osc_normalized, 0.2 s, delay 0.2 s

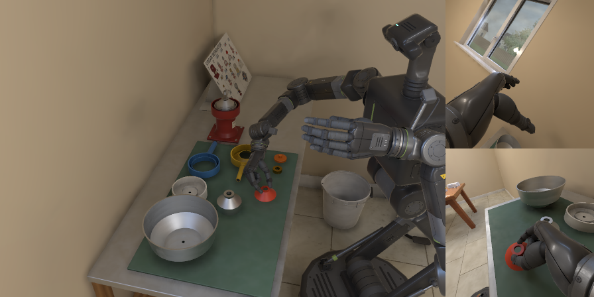R 433 -82 79, -33 63 -70, 89 46 0, 15, tips 15 25 125, 15 68 126, 6 44 68, -10 42 60, -21 41 54. L 415 310 601, 66 -75 -10, -72 -59 -36, 96, tips 15 12 123, 21 -106 124, 4 -106 125, -13 -107 122, -28 -104 102. Base. Camera 718 999 1064, -10 -80 -59, -99 15 -3

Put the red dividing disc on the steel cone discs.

[0.054, -0.236, 0.178, -0.002, -0.003, -0.052, 0.98, 0.000, 0.000, 0.000, 0.000, 0.000, 0.000, 0.000, 0.000, 0.000, 0.000, 0.000, 0.000, 0.000, 0.000, 0.000, -0.001, -0.003, 0.001, 0.000, 0.000, 0.000, -1.00, 0.000, 0.000, 0.000, 0.000, 0.000, 0.000, 0.000, 0.000, 0.000, 0.000, 0.000, 0.000, 0.000, 0.000, 0.000, 0.000, 0.000, 0.000]
